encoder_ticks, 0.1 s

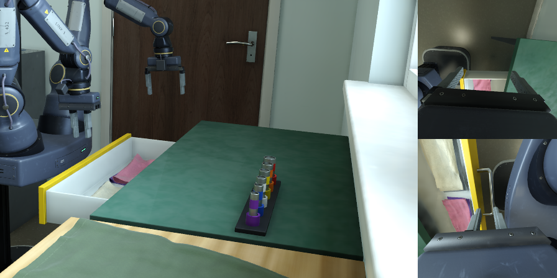R joints -41 13 6 139 -28 43 -21, 233 -67 807, 8 0 -100, -100 0 -8, 28. L joints -21 0 -30 113 -22 59 -91, 368 321 890, 11 0 -99, 99 0 11, 110. Torso joints 372. Base. Camera 912 -1481 1206, -20 95 -25, 97 22 6
1587,2198,2122,3627,1734,2539,1806,28,1808,2045,1701,3331,1799,2725,1016,110,372,0,0,2048

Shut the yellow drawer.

1587,2193,2125,3633,1741,2540,1805,28,1814,2046,1697,3322,1801,2729,1004,110,372,0,0,2048
